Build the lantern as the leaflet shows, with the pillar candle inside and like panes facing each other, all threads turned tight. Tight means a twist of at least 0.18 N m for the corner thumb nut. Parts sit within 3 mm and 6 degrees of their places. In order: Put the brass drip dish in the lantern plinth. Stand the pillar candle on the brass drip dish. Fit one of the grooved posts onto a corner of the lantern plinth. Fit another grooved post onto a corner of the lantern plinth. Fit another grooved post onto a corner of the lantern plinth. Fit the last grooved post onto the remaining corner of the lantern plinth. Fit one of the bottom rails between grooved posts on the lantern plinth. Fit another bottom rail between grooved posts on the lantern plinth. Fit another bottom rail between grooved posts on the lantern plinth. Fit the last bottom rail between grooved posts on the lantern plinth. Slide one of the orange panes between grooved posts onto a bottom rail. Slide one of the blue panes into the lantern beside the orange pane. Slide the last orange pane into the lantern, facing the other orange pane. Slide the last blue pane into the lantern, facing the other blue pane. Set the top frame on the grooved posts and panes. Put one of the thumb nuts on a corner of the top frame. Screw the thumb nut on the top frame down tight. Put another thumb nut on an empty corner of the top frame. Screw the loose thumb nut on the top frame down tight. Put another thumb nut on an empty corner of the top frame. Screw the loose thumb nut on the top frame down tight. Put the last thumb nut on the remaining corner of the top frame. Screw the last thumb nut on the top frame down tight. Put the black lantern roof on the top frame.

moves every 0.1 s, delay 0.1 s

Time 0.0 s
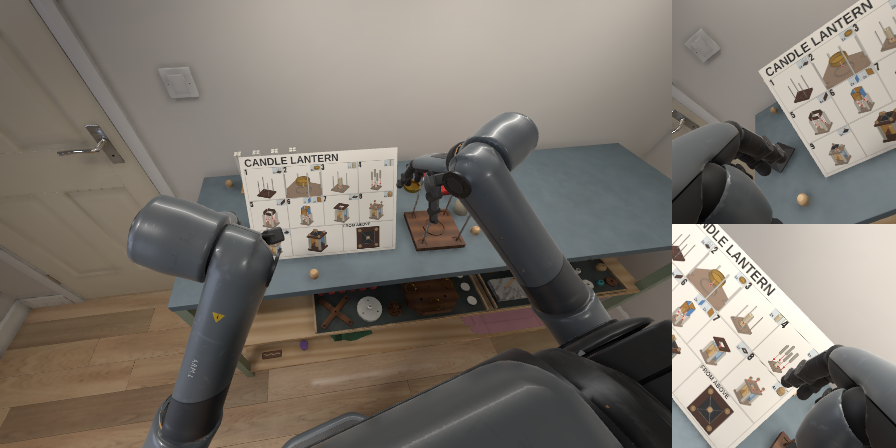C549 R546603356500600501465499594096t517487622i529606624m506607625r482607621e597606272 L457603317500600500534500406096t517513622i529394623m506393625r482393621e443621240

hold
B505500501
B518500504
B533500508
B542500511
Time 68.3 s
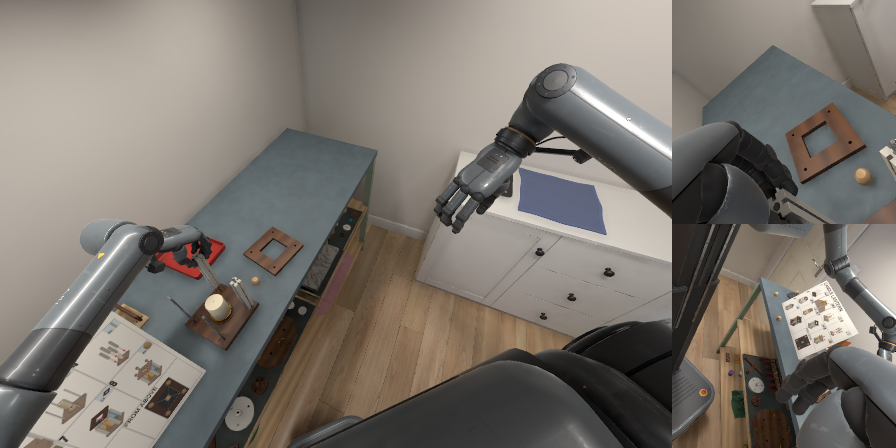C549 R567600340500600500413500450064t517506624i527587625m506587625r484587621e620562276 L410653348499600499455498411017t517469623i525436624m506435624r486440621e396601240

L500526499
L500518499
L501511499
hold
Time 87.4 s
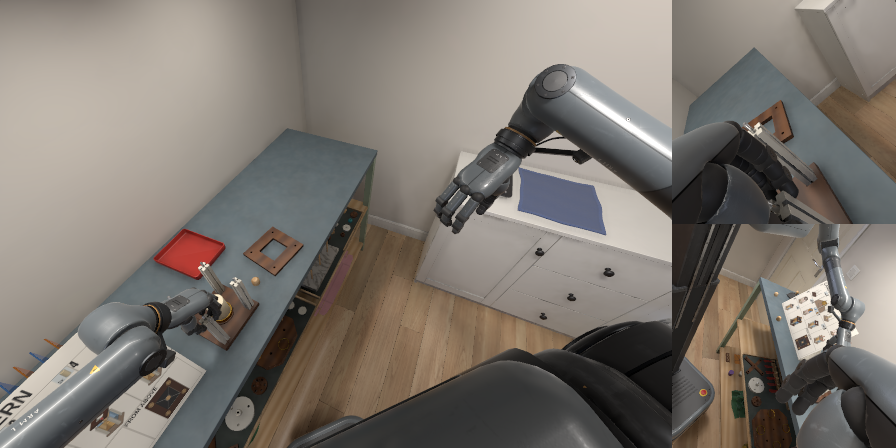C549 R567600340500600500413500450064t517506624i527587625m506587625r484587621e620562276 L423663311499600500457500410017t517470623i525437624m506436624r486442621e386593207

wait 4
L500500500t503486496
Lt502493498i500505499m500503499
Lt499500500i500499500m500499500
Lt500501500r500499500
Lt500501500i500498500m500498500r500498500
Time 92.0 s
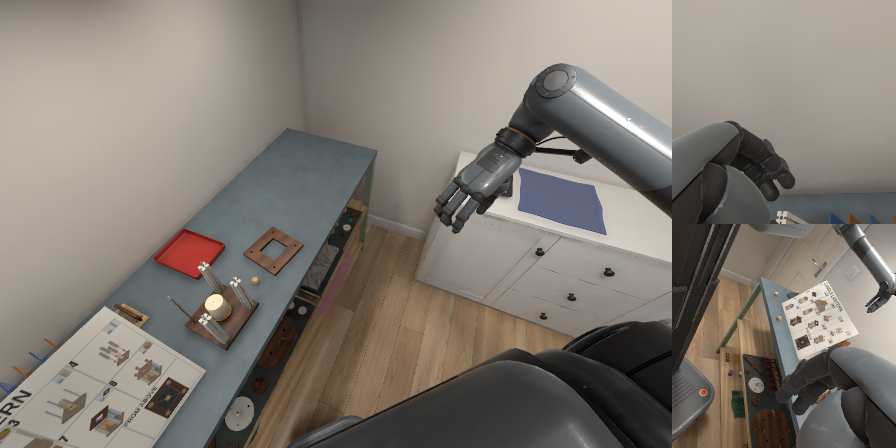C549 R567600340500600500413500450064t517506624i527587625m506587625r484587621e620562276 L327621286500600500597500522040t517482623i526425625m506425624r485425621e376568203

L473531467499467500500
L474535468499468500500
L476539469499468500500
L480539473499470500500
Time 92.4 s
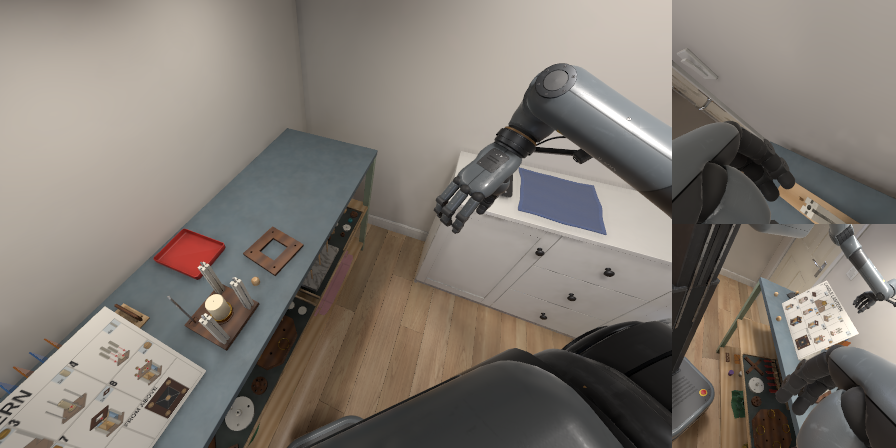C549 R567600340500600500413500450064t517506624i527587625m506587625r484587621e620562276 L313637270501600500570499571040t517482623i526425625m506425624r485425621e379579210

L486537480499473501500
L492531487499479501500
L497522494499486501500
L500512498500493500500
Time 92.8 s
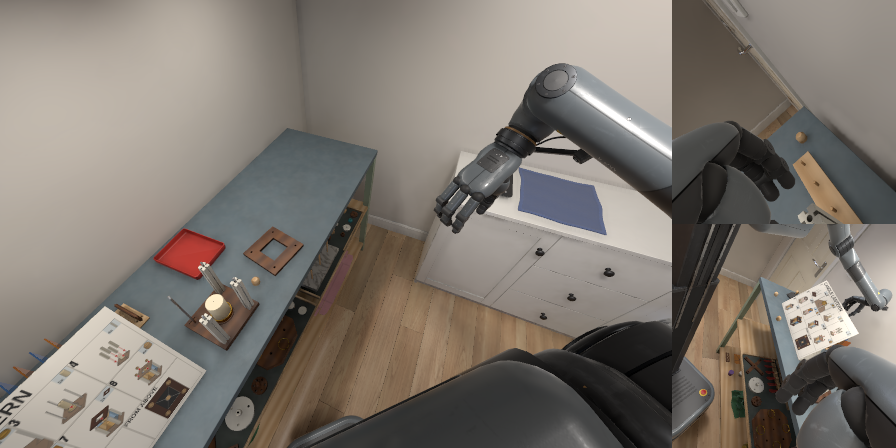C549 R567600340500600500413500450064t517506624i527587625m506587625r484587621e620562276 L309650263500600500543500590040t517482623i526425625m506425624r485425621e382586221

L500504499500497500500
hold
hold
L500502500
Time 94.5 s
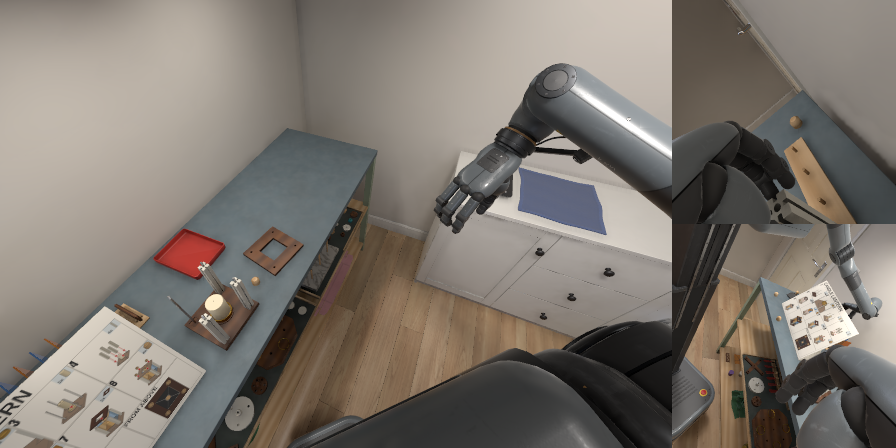C549 R567600340500600500413500450064t517506624i527587625m506587625r484587621e620562276 L307663262500600500541500591038t517481623i526426625m506427624r485426621e384590228

Lt500490500i499512500m500512500r501512500
Lt500491500i500505500m500505500r501506499
Lt500503500i500503500r500504499
Lt501496499i500503499m500501499r500503500
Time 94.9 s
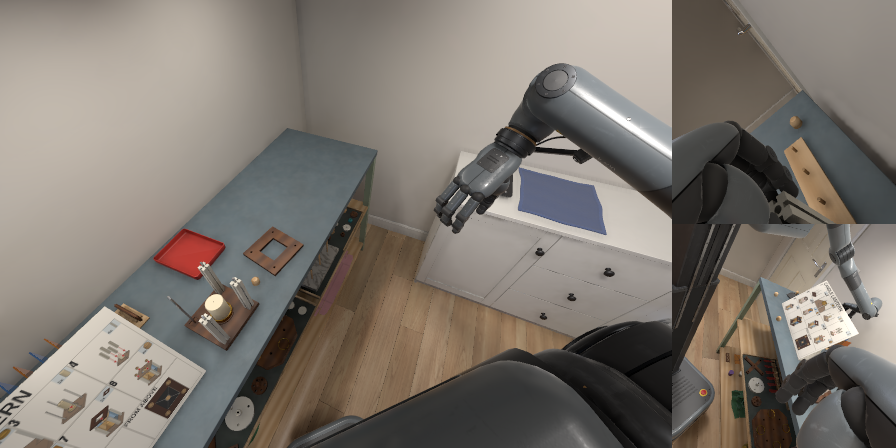C549 R567600340500600500413500450064t517506624i527587625m506587625r484587621e620562276 L307663262500600500541500591019t517472624i525436625m506437625r486438621e384590228

Lt501489497i499507498m500504498
Lt502482495i499508497m500505498
Lt502484495
Lt502483495i499510497m500507498r500502500
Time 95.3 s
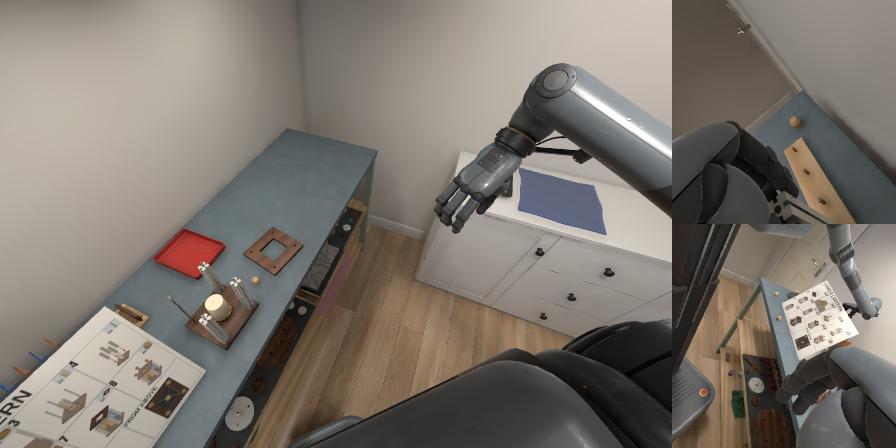C549 R567600340500600500413500450064t517506624i527587625m506587625r484587621e620562276 L307663262500600500541500591018t516471623i525437625m506437624r486441621e384590228

Li499511497
hold
L500498500e498496498
L500489500
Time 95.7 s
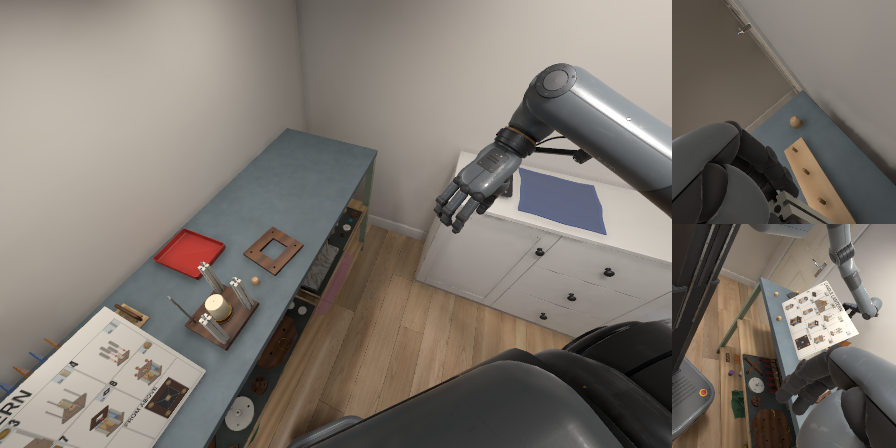C549 R567600340500600500413500450064t517506624i527587625m506587625r484587621e620562276 L307663262500600500541500591017t516471623i525437625m506437625r487443621e384589228

L500476501500501500500
L500462504500504500500
L502452509500509500500
L505448519500513500500
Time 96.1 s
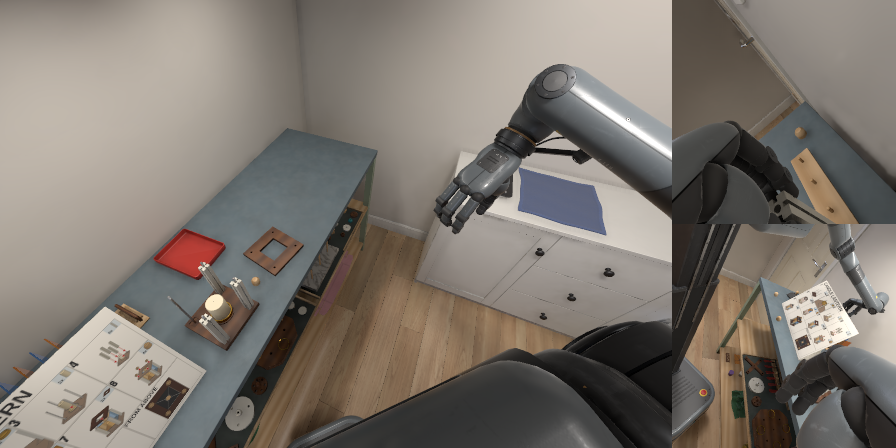C549 R567600340500600500413500450064t517506624i527587625m506587625r484587621e620562276 L308650263500600500545500589017t516471623i525437625m506437625r487443621e382586223

L508449529500515499500e491481496
L510454538500517499500e493482504
L512460545500519500500
L514465548500521500500
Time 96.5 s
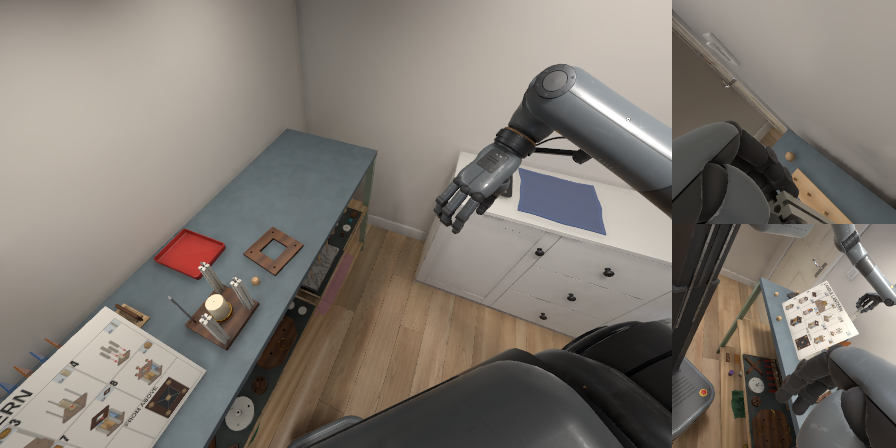C549 R567600340500600500413500450064t517506624i527587625m506587625r484587621e620562276 L312629278500600500566500576017t516471623i525437625m506437625r487443621e378579220

L518469549500522499500
L523473550500524499500
L527477549500526500500
L534481545500527500500
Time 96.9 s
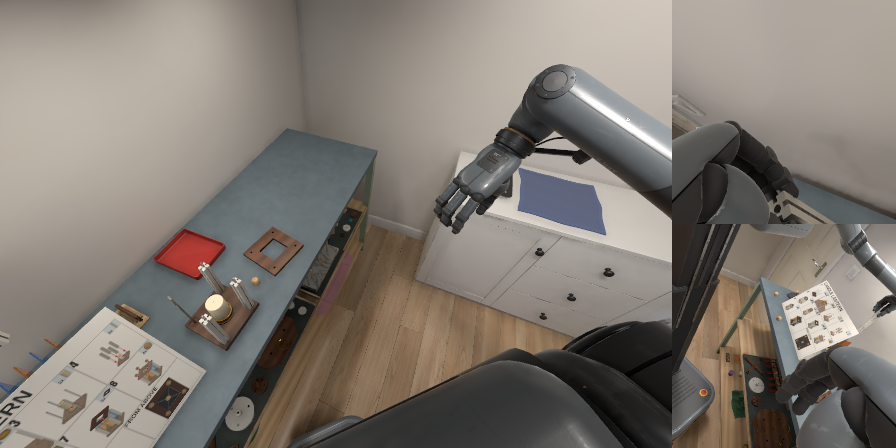C549 R567600340500600500413500450064t517506624i527587625m506587625r484587621e620562276 L322615302500600498590501543017t516471623i525437625m506437625r487443621e377575228

L542486541501528499500e499496503
L548492534501527499500e499498498
L553496527500526500500e500502496
L557500520500524500500e501505495
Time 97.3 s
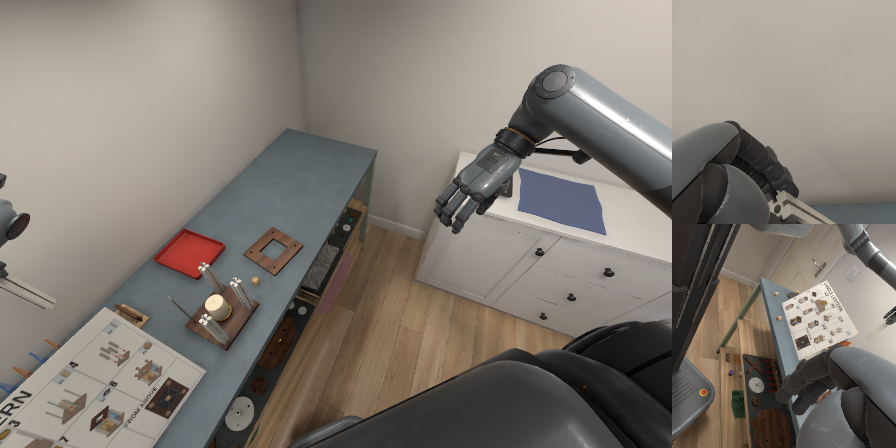C549 R567600340500600500413500450064t517506624i527587625m506587625r484587621e620562276 L343611317500600498600500503017t516471623i525437625m506437625r487443621e377574229

L558502514500522499500e501505494
L559505509500520499500e502507496
L560506507500517499500e503509499
L560507504500516499500e503508501
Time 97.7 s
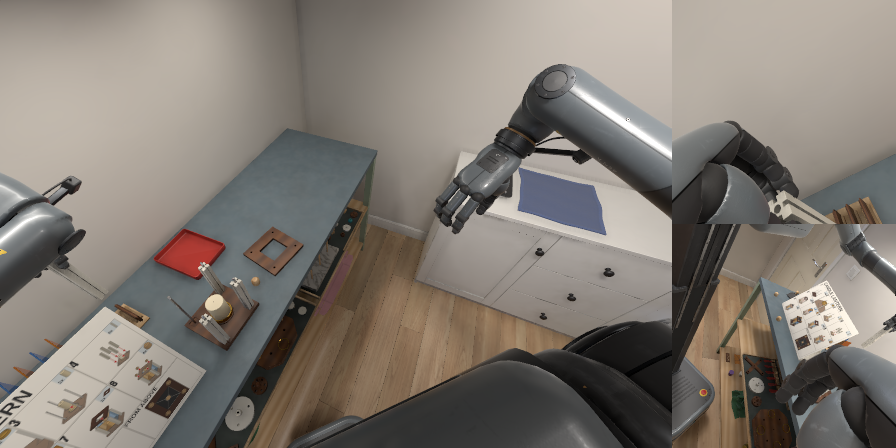C549 R567600340500600500413500450064t517506624i527587625m506587625r484587621e620562276 L366613322499600498597500475017t516471623i525437625m506437625r487443621e378576227

L558508502500515499500
L552507501500511499500
L544506501500506500500
L531505501500503500500
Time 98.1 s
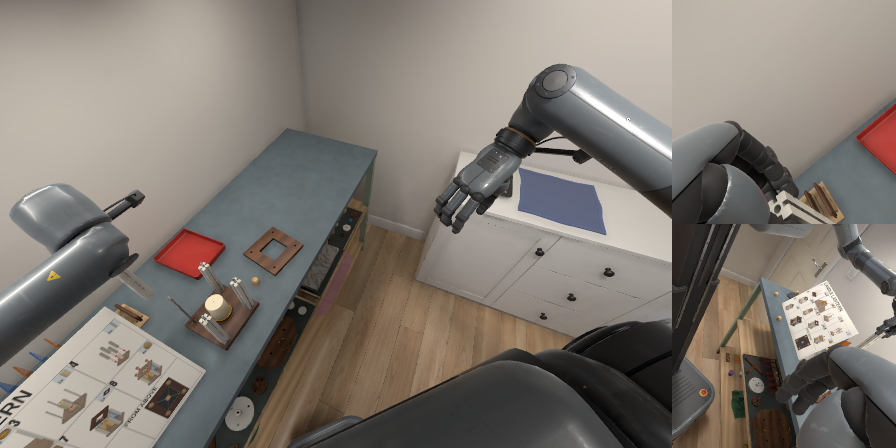C549 R567600340500600500413500450064t517506624i527587625m506587625r484587621e620562276 L390616323499600498590500457017t516471623i525437625m506437625r487443621e380581229

L520504500
L510502500
hold
hold
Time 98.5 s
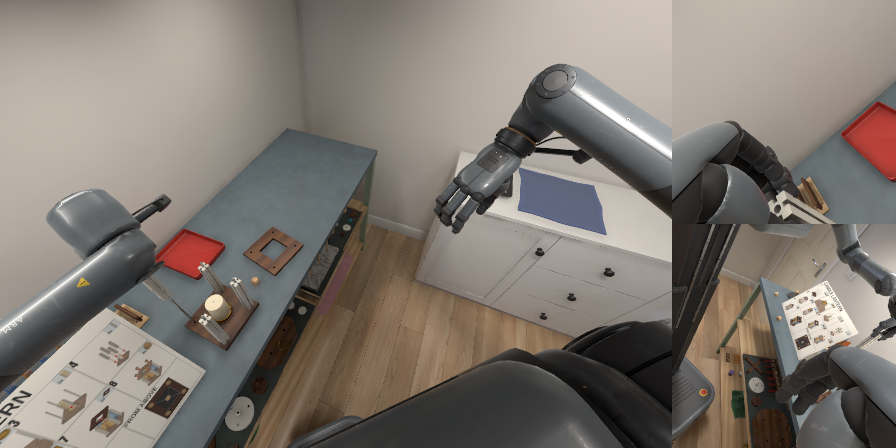C549 R567600340500600500413500450064t517506624i527587625m506587625r484587621e620562276 L398617323499600498589500455017t516471623i525437625m506437625r487443621e382584232

hold
L499502500
L499504501
L498505502
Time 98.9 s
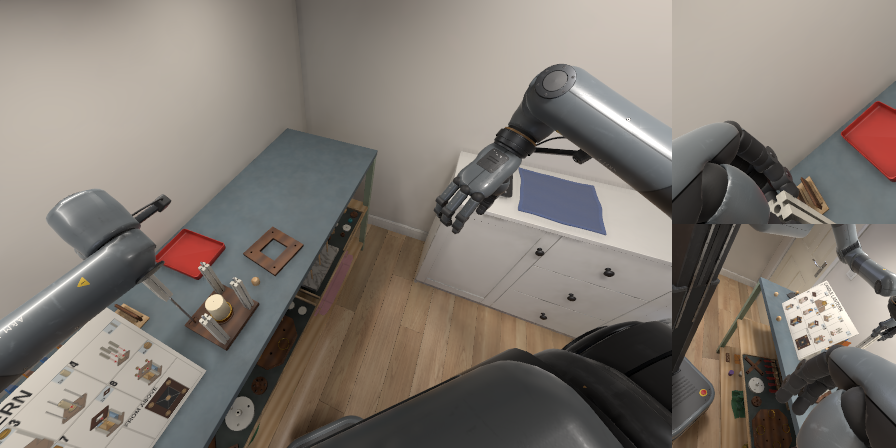C549 R567600340500600500413500450064t517506624i527587625m506587625r484587621e620562276 L398618323499600498589500455017t516471623i525437625m506437625r487443621e382584232

L498505502
L498505502
L499505501
L499505500
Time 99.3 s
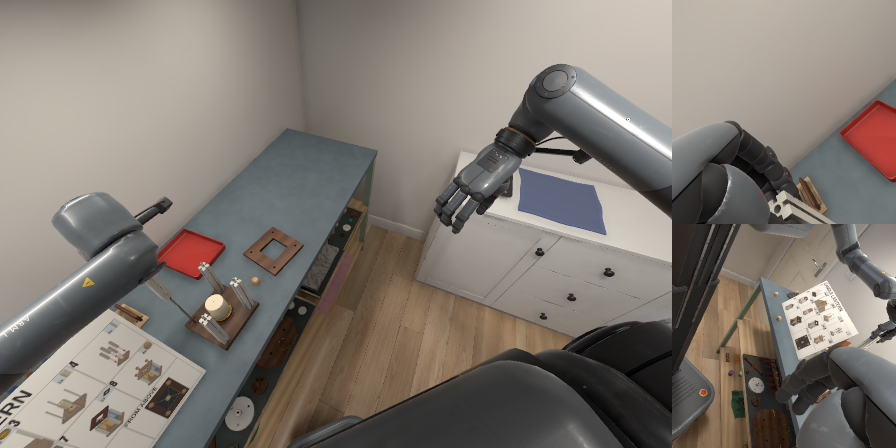C549 R567600340500600500413500450064t517506624i527587625m506587625r484587621e620562276 L397620324499600498589500455017t516471623i525437625m506437625r487443621e382585232

L500506500
L500506500
L500505500
hold
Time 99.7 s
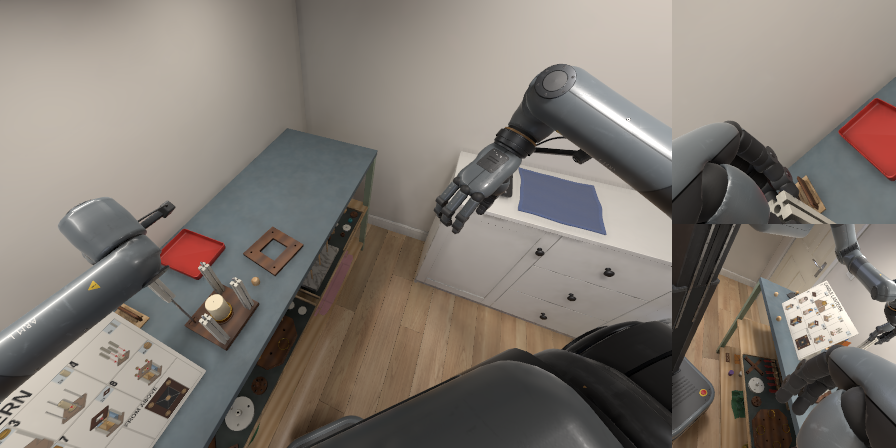C549 R567600340500600500413500450064t517506624i527587625m506587625r484587621e620562276 L397623324499600498589500455017t516471623i525437625m506437625r487443621e383586232

hold
hold
L500508499501500501500
L501517499e501502497
L501523499e502504498
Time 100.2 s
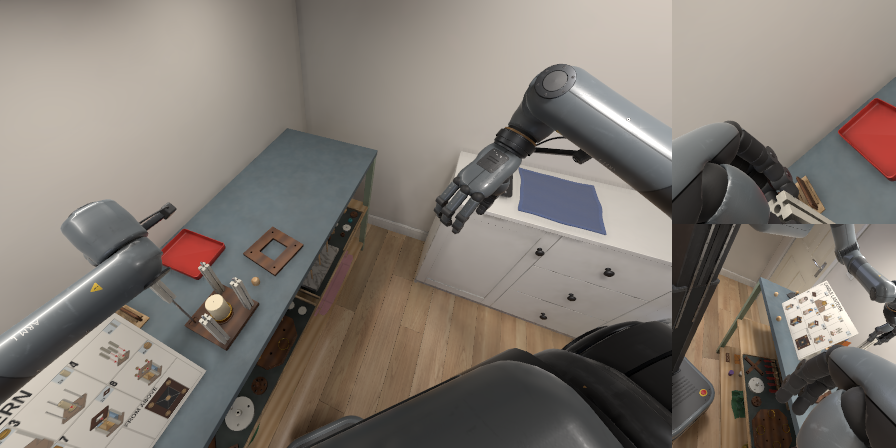C549 R567600340500600500413500450064t517506624i527587625m506587625r484587621e620562276 L397626324498600498589501455017t516471623i525437625m506437625r487443621e383586231

L501525500e503506498
L501530500
L500533500t503484495
L500534500
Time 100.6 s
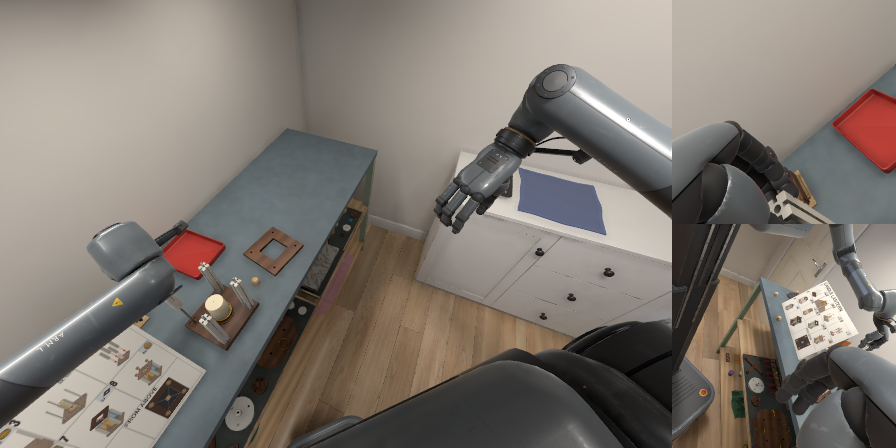C549 R567600340500600500413500450064t517506624i527587625m506587625r484587621e620562276 L397636324498600498589501455017t516471623i525437625m506437625r487443621e384589230

L501534500
L501535500
L500534500e506508501
L501530500
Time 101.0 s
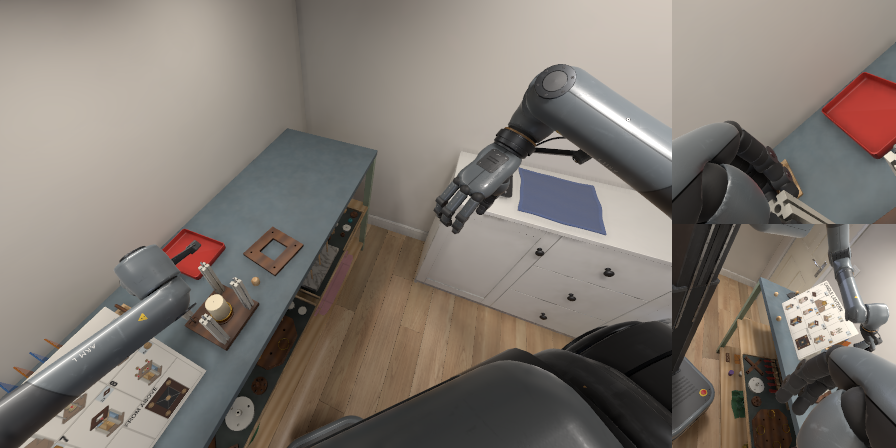C549 R567600340500600500413500450064t517506624i527587625m506587625r484587621e620562276 L397653324498600498590501455017t517470623i525437625m506437625r487443621e388595230

L501525500
L501518500
L501511500
L501505500
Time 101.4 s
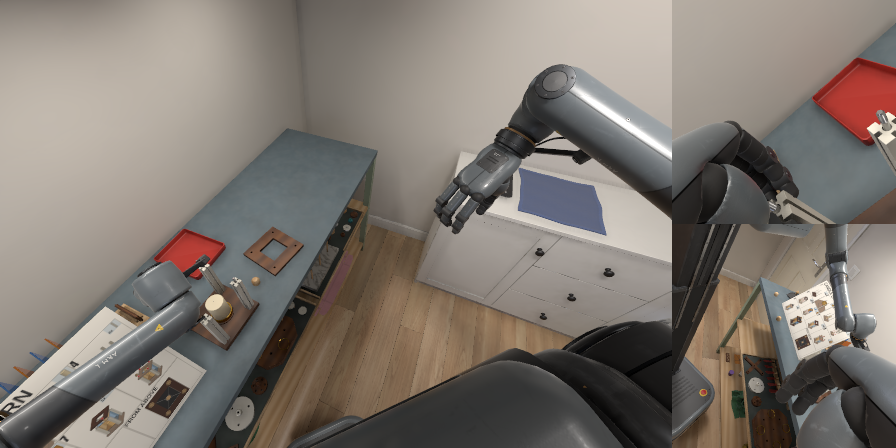C549 R567600340500600500413500450064t517506624i527587625m506587625r484587621e620562276 L397663324498600498590501455017t517470623i525437625m506437625r487443621e390597230

hold
hold
hold
L501503500500498500500
L501503500500496500500
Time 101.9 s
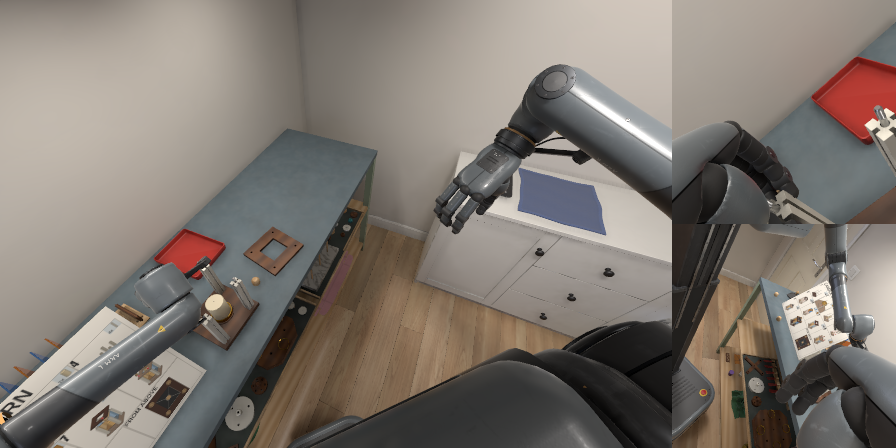C549 R567600340500600500413500450064t517506624i527587625m506587625r484587621e620562276 L397663324498600499589501455017t517470623i525437625m506437625r487443621e390597230

L501502500499494500500
L501502500499494500500
hold
L500503500500501500500
